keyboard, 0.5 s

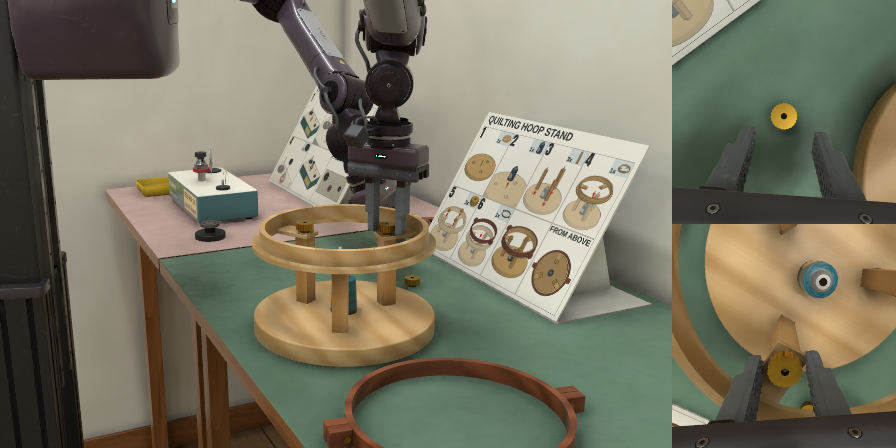R 75 316 1111, 0 100 0, -87 0 50, 34. L 107 408 1274, 39 91 -14, -34 0 -94, 46. Base. Camera 471, 0 27 96, 100 0 0

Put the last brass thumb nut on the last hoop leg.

R> r1 q60
